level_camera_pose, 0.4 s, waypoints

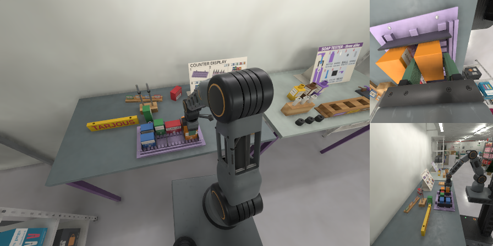R 33 612 430, 1 100 0, 21 0 -98, 51. Base. Camera 709, 0 79 61, 100 0 0
R508653358501600500521500402051 B500500500

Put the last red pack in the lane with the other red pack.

R508652358501600500521500402059
